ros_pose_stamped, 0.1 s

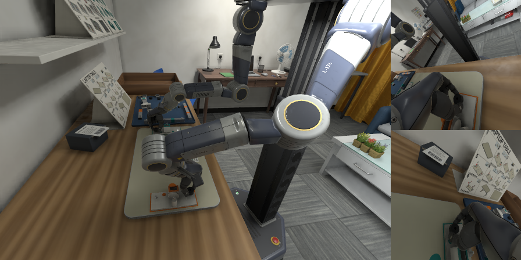R 459 -313 834, 1 1 -100, 69 -72 0, 9, tips 16 30 124, 16 64 125, 7 45 63, -10 42 56, -22 41 51. L 453 111 836, 0 0 -100, 90 44 0, 10, tips 15 -29 124, 16 -63 125, 7 -45 63, -10 -43 56, -22 -41 51. Base. Camera 630 470 1298, -39 -77 -51, -91 42 5
right_pose: {position: {x: 0.4591, y: -0.3127, z: 0.8342}, orientation: {x: -0.927, y: -0.374, z: -0.006, w: 0.004}}
right_gripper: {position: 0.0093}
right_thumb: {thumb_x: 0.0156, thumb_y: 0.0303, thumb_z: 0.1236}
right_index: {index_x: 0.0159, index_y: 0.0645, index_z: 0.1251}
right_middle: {middle_x: 0.0065, middle_y: 0.0446, middle_z: 0.0631}
right_ring: {ring_x: -0.0104, ring_y: 0.0423, ring_z: 0.0561}
right_little: {little_x: -0.0218, little_y: 0.0413, little_z: 0.0511}
left_pose: {position: {x: 0.4526, y: 0.1108, z: 0.8362}, orientation: {x: -0.529, y: -0.848, z: 0.001, w: 0.002}}
left_gripper: {position: 0.0098}
left_thumb: {thumb_x: 0.0149, thumb_y: -0.0293, thumb_z: 0.1239}
left_index: {index_x: 0.0158, index_y: -0.0633, index_z: 0.1251}
left_middle: {middle_x: 0.0067, middle_y: -0.0450, middle_z: 0.0628}
left_ring: {ring_x: -0.0097, ring_y: -0.0427, ring_z: 0.0559}
left_little: {little_x: -0.0218, little_y: -0.0414, little_z: 0.0511}
base: {forward: 0.0000, left: 0.0000, turn_left: 0.000}

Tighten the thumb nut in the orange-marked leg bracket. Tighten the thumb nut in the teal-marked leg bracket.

right_pose: {position: {x: 0.4585, y: -0.3135, z: 0.8345}, orientation: {x: -0.943, y: -0.332, z: -0.002, w: 0.000}}
right_gripper: {position: 0.0073}
right_thumb: {thumb_x: 0.0157, thumb_y: 0.0301, thumb_z: 0.1236}
right_index: {index_x: 0.0159, index_y: 0.0639, index_z: 0.1251}
right_middle: {middle_x: 0.0066, middle_y: 0.0447, middle_z: 0.0631}
right_ring: {ring_x: -0.0101, ring_y: 0.0421, ring_z: 0.0562}
right_little: {little_x: -0.0214, little_y: 0.0412, little_z: 0.0513}
left_pose: {position: {x: 0.4536, y: 0.1126, z: 0.8346}, orientation: {x: -0.567, y: -0.824, z: 0.001, w: 0.003}}
left_gripper: {position: 0.0079}
left_thumb: {thumb_x: 0.0149, thumb_y: -0.0288, thumb_z: 0.1239}
left_index: {index_x: 0.0156, index_y: -0.0629, index_z: 0.1251}
left_middle: {middle_x: 0.0066, middle_y: -0.0445, middle_z: 0.0632}
left_ring: {ring_x: -0.0102, ring_y: -0.0423, ring_z: 0.0560}
left_little: {little_x: -0.0212, little_y: -0.0406, little_z: 0.0518}
base: {forward: 0.0000, left: -0.0001, turn_left: 0.000}
